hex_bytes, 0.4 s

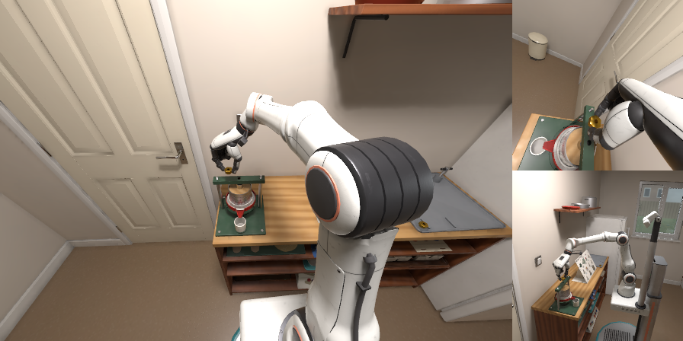R -115 475 560, 2 100 -1, -94 2 34, 14, tips 20 42 176, 21 92 177, 9 64 89, -14 60 80, -31 59 72. Base. Camera 774, 0 65 76, 100 0 0

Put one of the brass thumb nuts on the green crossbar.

86BAAD8EE80A8167AEFFF800800800800800800800800800800800800800800800800800800
